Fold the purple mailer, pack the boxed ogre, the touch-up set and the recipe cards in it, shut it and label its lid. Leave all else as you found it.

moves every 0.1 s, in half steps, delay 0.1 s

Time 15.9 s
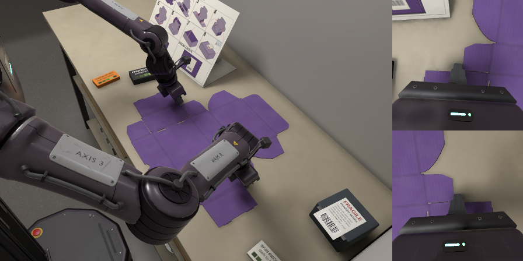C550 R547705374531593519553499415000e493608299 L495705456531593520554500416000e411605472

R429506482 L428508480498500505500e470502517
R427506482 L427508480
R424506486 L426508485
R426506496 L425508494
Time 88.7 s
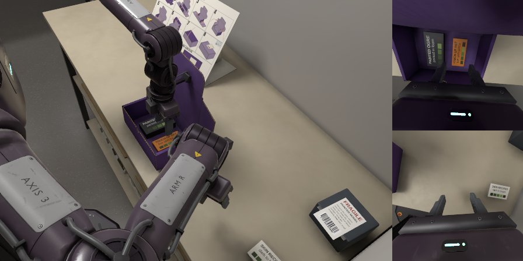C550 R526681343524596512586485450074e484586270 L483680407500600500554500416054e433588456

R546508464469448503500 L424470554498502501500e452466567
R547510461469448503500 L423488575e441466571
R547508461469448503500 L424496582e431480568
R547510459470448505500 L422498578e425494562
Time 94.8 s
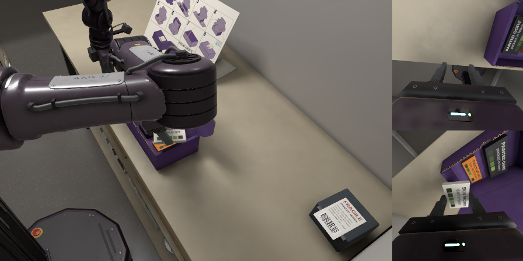C550 R489673396537592511480496598055e499576336 L437677453500600500554500416054e380579489

R449502585496464500500
R453508586496464500500
R465522583497468499500e471514564
R480540573498474501500e472524551
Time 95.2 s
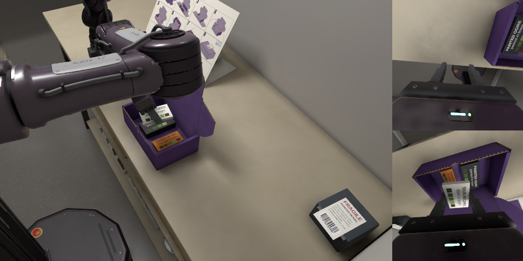C550 R478675416534593517454500589055e493578352 L437677454500600500554500416054e380579489

R501566549500484500500e481548529
R517582522
R514574503
R507550497502500499510
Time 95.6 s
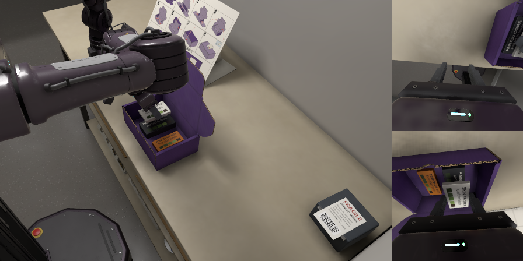C550 R479690426532593519446501584055e489588357 L437677454500600500554500416054e380579489

R500528496
R497514497
R499506496
hold
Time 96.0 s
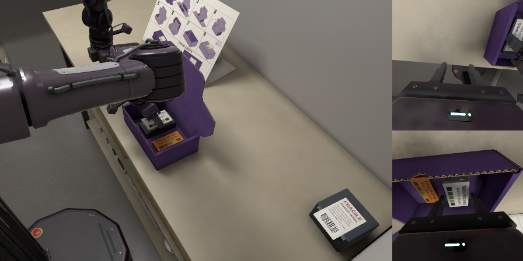C550 R479696426532593520446501584065e488591357 L437677453500600500554500416054e380579489

hold
hold
hold
hold
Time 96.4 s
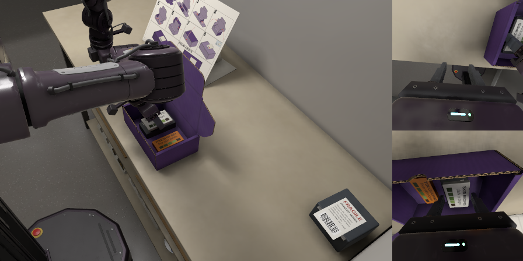C550 R479696425532593520446501584065e488591357 L437677453500600500554500416054e380579489

hold
hold
R502498495
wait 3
R494456496 L517474500499520485486
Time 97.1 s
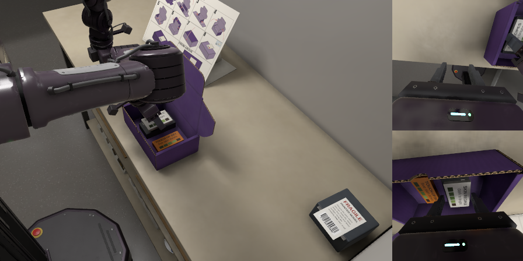C550 R480696425532593520446501584065e489591356 L437677453500600500554500416054e380579489

R488416490 L536450504495540470500
R471408474 L542440504494546466500
R458424456501504504465 L542442504496546465500
R480446439506520517500 L545442507496546465500
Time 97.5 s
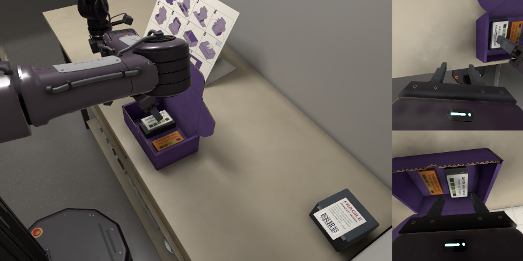C550 R475681422532593521446500584065e492582352 L445667455519598494527488405040e366577490

R507464427511536530500e545486402 L544442505494548466500
R525474418516542537500 L548440503494548466500
R529478417517542541500 L548440502494548466500
R531480418516542543500 L545442500494546466500
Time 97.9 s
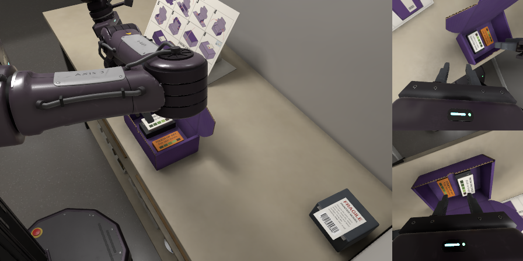C550 R477673406516596524471482594032e501581325 L455654456539590479488482402040e357577488

R535482423516540543500 L545444500494546466500
R538484430516536543500 L547448500494548466500
R545486436515536546500 L551452498494548466500e528490507
R549488441513536546500 L555458499494546466500
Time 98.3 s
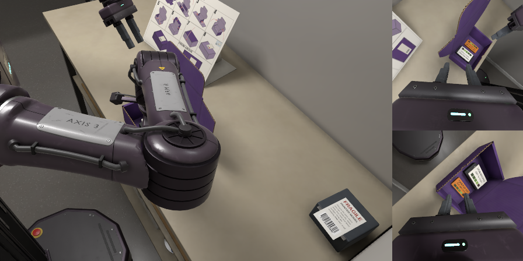C550 R485669390493594534508467594030e497583293 L466643456549576458450485415040e358576489

R553490446513534546500 L558460500492546467500
R555490452511534547500 L555464499490548467500
R557490458511532547500 L551464498491544469500
R560488465510532550500 L529478498496526482500
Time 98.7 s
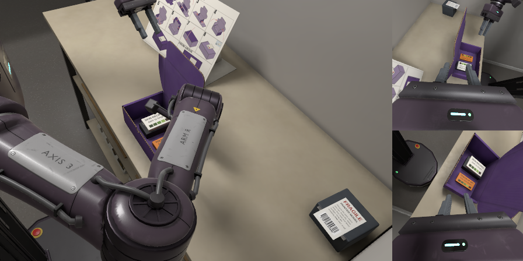C550 R497667379472584547544468584030e491584279 L478634457547561436421496439040e371575490

R563488468508532550500 L507492497500510494500
R567484475508532550500
R569484485510532550500e518512532
R571486501510530550500 L496498500500498500500
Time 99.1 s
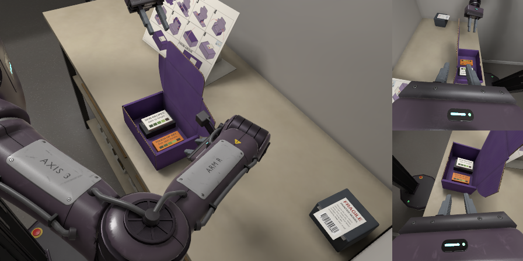C550 R512664373457566562573485567030e492587280 L481632456544558431416500446040e373575490

R565486514509526546500
R537492514504516528500
R510496505
L495498498
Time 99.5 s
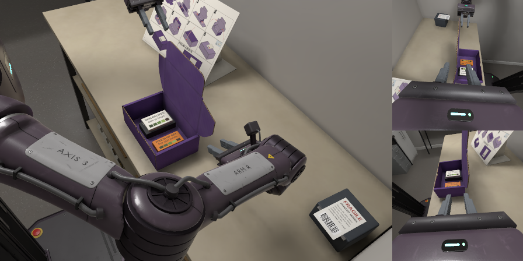C550 R524662375451550571584504555030e495590288 L481632456545558432416500445040e372575490

hold
R497498499
hold
L502502499
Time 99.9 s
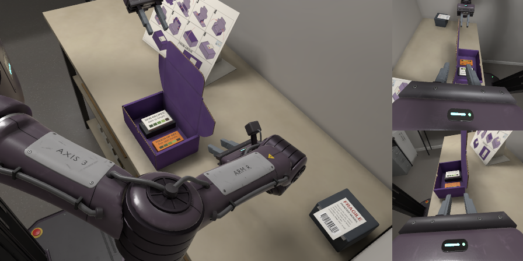C550 R524662374451550572584503554030e495590288 L481632456545558432416500445040e372575490

hold
hold
hold
R508498516 L524522457
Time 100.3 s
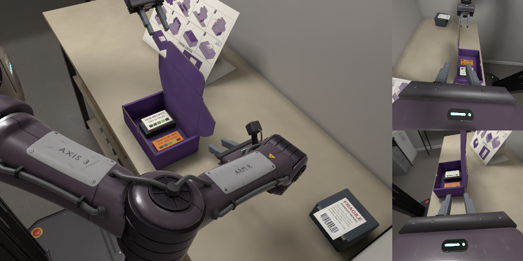C550 R524662375451550572584503555030e495590288 L481633456545558432416500445040e372575490

R522500537 L553546418500500500460
R531502544501500502500 L555552418e568520494
R531502544 L539546439
R519498546 L517526466
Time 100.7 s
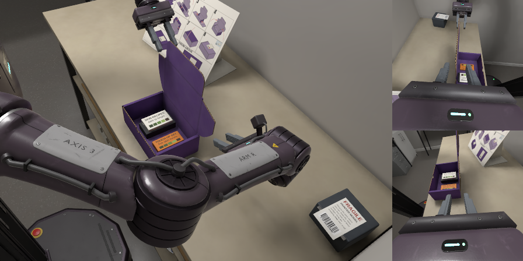C550 R529663382451549572584504555030e498591300 L491642442544558431416500446040e384579489

R507496547
R491496546
R478498544
R471500543
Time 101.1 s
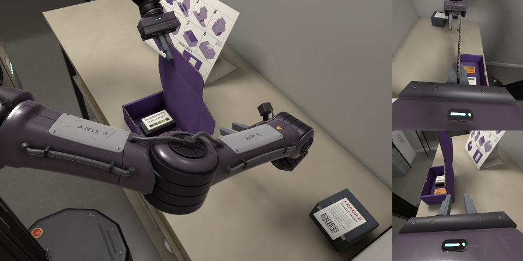C550 R531662393451550572584504555030e499592307 L492644439545558432416500445002e385580489

R470500539500500500504
R468498516
R467496493500500500511
R468496484
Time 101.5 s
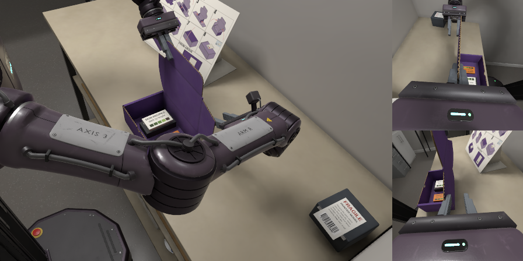C550 R525663399451550571584504555040e498594304 L492644439544558431416500446002e385580489

R464498488502500499500
R460498500
R457496510500500500510
R455498517
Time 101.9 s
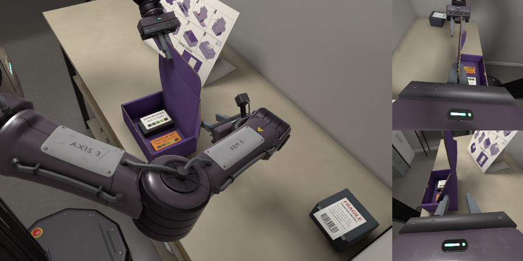C550 R518662397452550572584503554047e496596297 L491644439543558431415499447002e386580489

R455498521500500500495
R461498527
R469500533501498502483
R478500538
